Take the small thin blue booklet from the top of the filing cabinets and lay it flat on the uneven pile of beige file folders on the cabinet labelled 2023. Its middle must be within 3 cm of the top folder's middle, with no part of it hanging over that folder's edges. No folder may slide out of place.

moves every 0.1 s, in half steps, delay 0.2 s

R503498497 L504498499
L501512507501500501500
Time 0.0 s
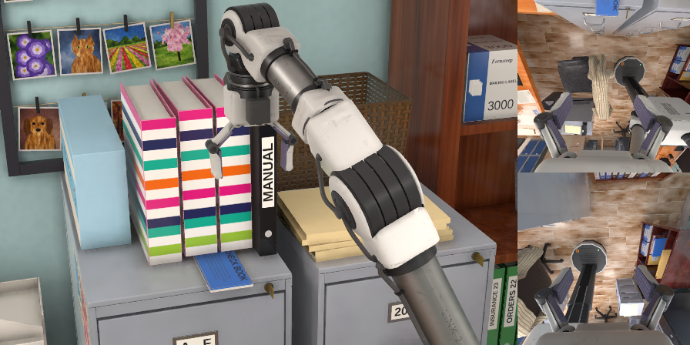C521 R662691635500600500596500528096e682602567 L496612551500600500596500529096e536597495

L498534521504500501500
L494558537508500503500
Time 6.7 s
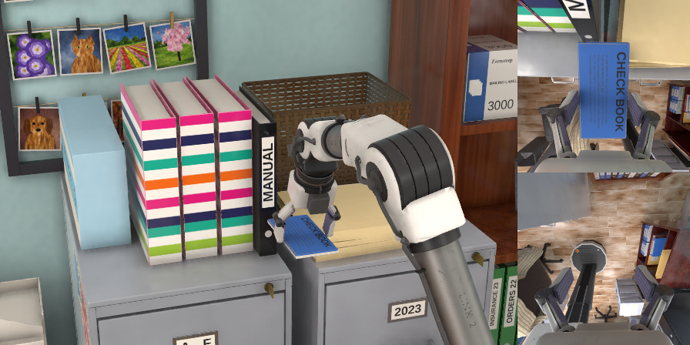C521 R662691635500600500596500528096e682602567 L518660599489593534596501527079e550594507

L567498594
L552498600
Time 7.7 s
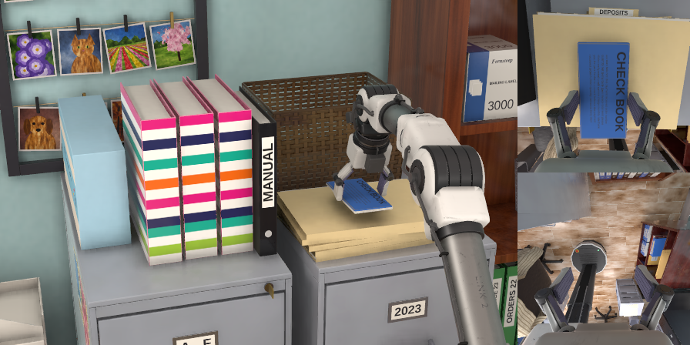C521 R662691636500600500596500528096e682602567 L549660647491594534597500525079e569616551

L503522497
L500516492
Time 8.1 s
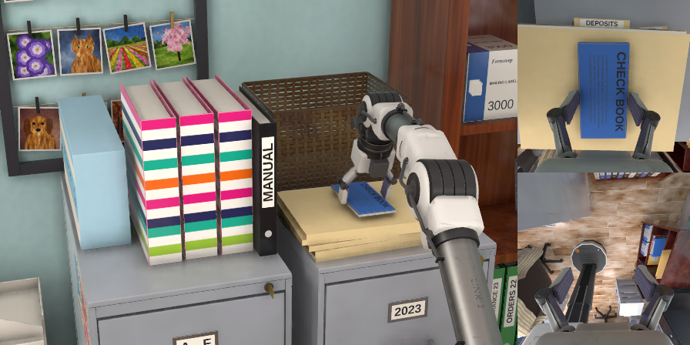C521 R662691636500600500596500528096e682601567 L551665654491593534597500524079e570623556

hold
hold
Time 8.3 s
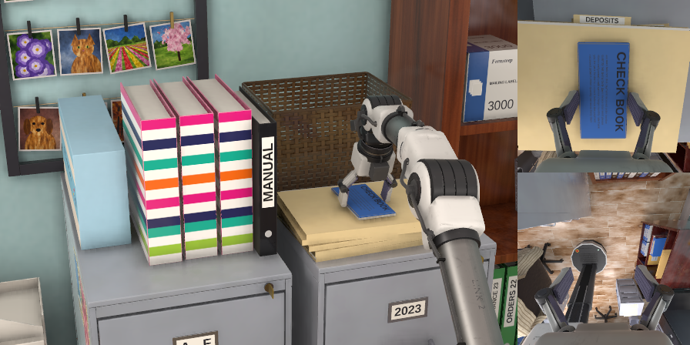C521 R662691635500600500596500528096e682601567 L551666653491593535597500524079e570622556

hold
L500500494500500500517
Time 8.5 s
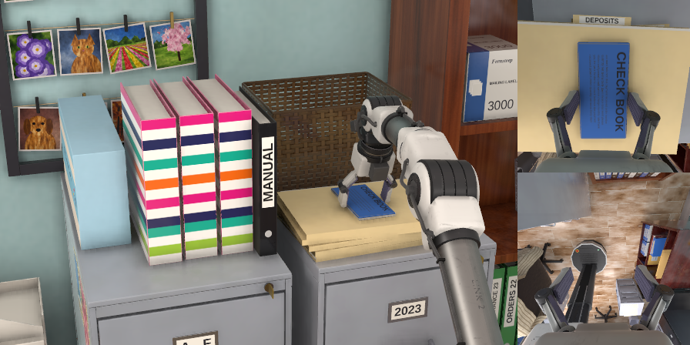C521 R662691636500600500596500528096e682602567 L551667653491593535597500524079e570623556

hold
hold
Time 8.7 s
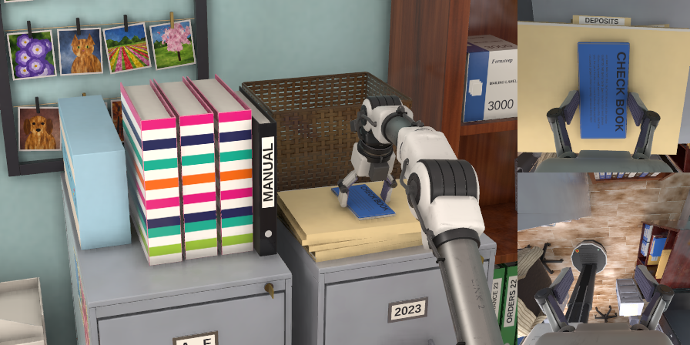C521 R662691636500600499596500528096e682601567 L551667654491593535597500524079e570623556

hold
L502488493
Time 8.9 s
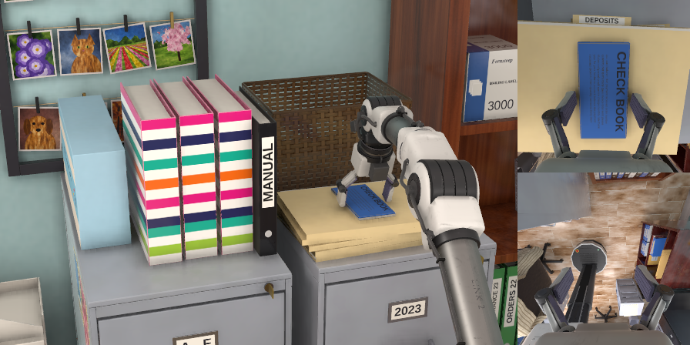C521 R662691635500600500596500528096e682601567 L551667653491593535597500524086e570623556

L502468490
L506448477
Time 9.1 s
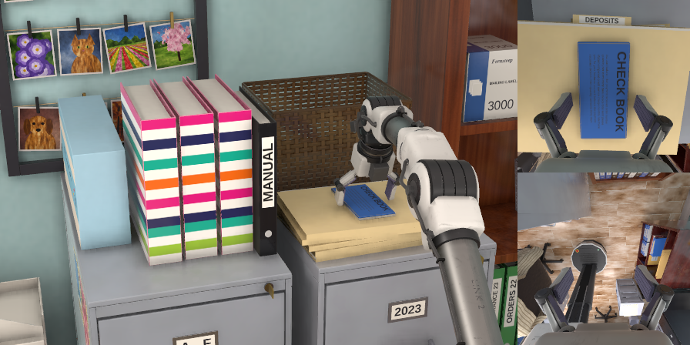C521 R662691635500600500596500528096e682601567 L551667653491593535597500524096e570623556

L509436461
L515436441
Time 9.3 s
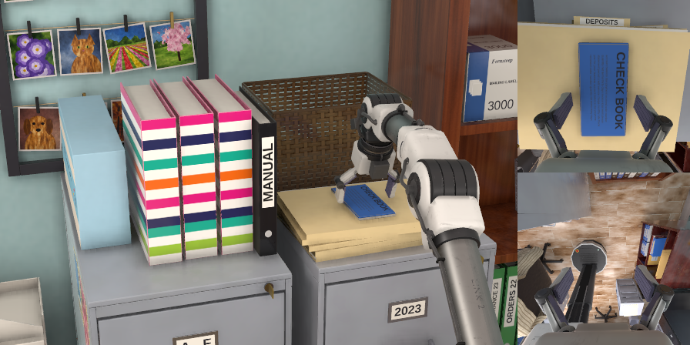C521 R662691636500600500596500528096e682601567 L551664653491593535597500524096e570622556

L518444424
L521454415
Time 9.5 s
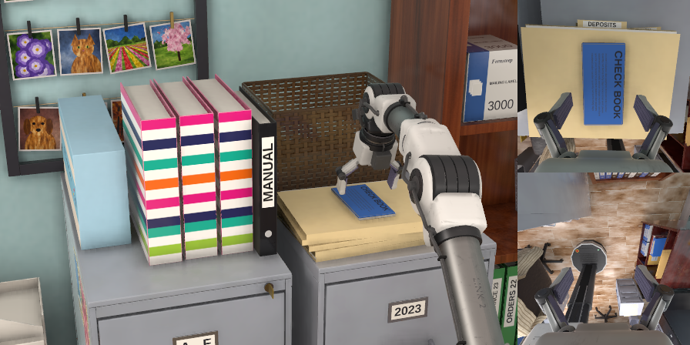C521 R662691636500600499596500528096e682601567 L552658650491593535597500524096e571619553

L522460417
L518464427
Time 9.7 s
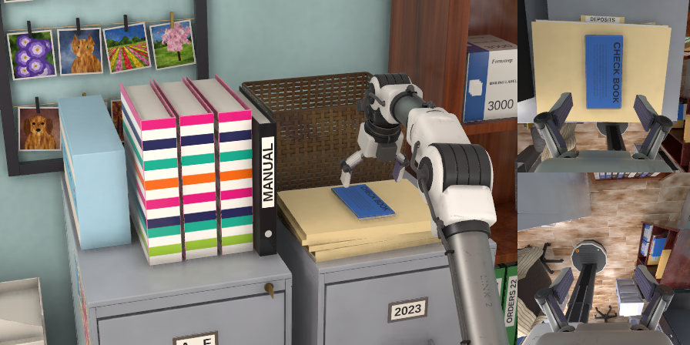C521 R662691636500600499596500528096e682601567 L553654645491593535597500524096e573611546

L513472442
L509482461
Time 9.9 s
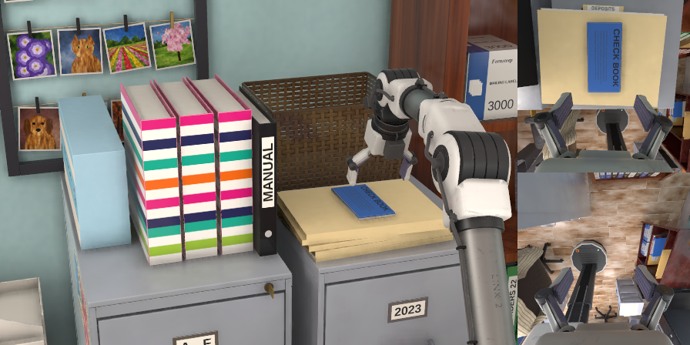C521 R662691635500600500596500528096e682602567 L556648635491593536597500524096e576604538

L504492482
hold
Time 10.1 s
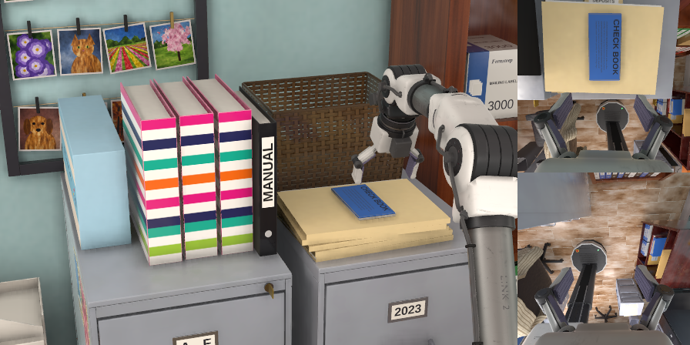C521 R662691635500600500596500528096e682602567 L557645629491593536597500524096e578600532

L500500497
hold
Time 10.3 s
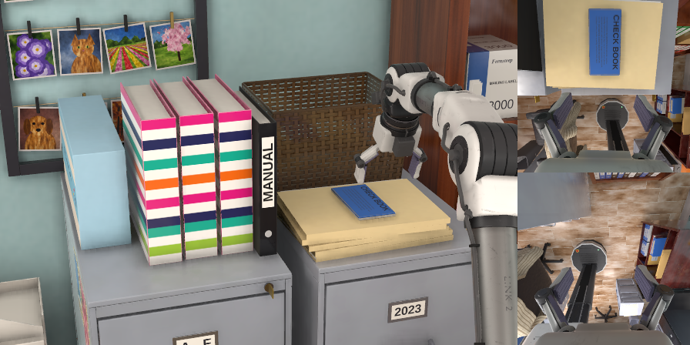C521 R662691635500600499596500528096e682602567 L558644626491593535597500524096e579599530

hold
hold
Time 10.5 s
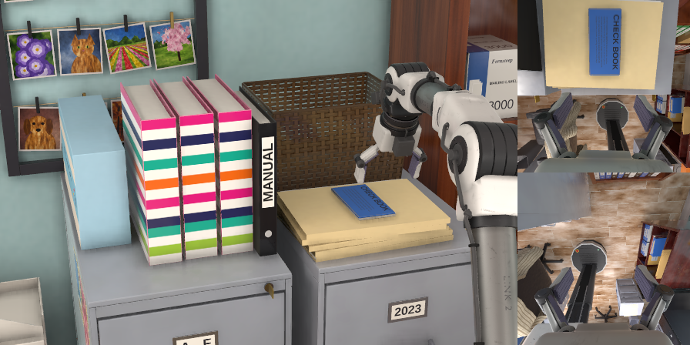C521 R662691636500600499596500528096e682602567 L558644627491593535597500524096e579599530

hold
hold
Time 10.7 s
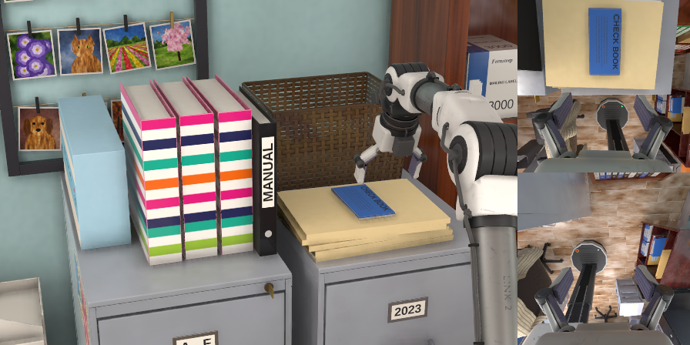C521 R662691636500600500596500528096e682602567 L558644627491593535597500524096e579599530

hold
hold
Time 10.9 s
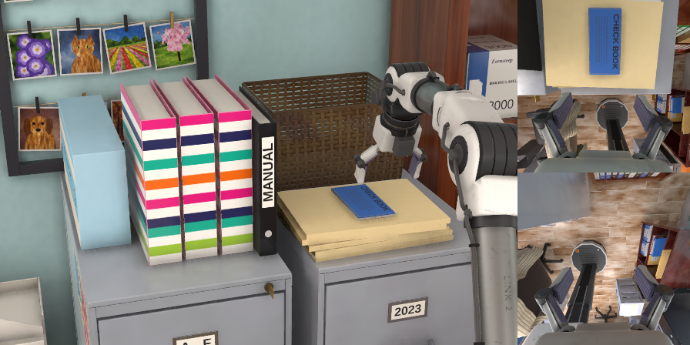C521 R662691635500600500596500528096e682602567 L558644626491593535597500524096e579599530

hold
hold
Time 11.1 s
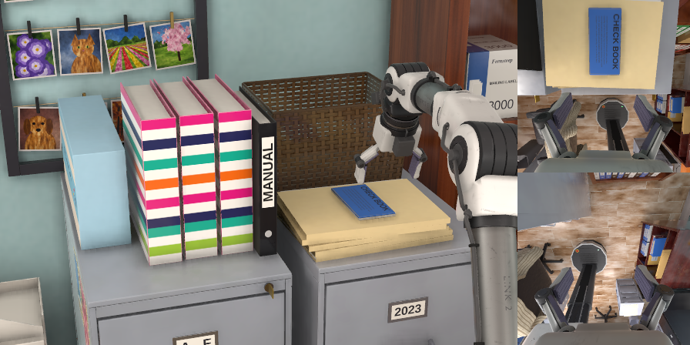C521 R662691635500600500596500528096e682602567 L558644627491593535597500524096e579599530

hold
hold
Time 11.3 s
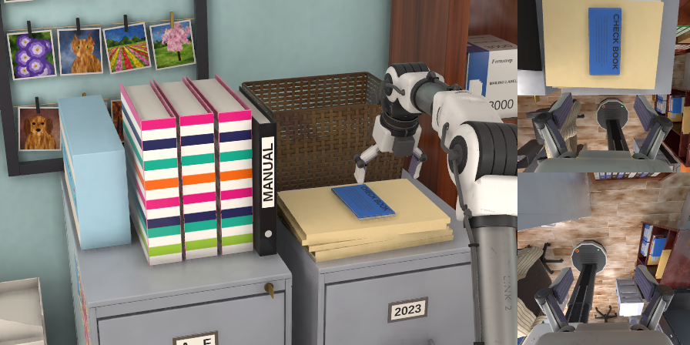C521 R662691636500600500596500528096e682602567 L558644627491593535597500524096e579599530

hold
hold
